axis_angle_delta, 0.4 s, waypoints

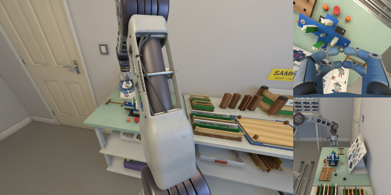R 792 -313 169, -1 0 -100, 55 83 0, 9, tips 18 -14 131, 18 11 131, -18 7 129, -18 -7 129. Base. Head -52 31. Camera 295 119 511, 52 -68 -51, -79 -61 0

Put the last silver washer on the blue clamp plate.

position: 2.2 0.3 -7.5; rotation: 0.09 -0.11 0.99 3.5; gripper: 0.0; thumb: 0.0 0.4 -0.1; index: 0.0 -0.5 -0.2; middle: 0.0 -0.1 0.0; ring: 0.0 0.1 0.0
base: 0.0 0.0 0.0
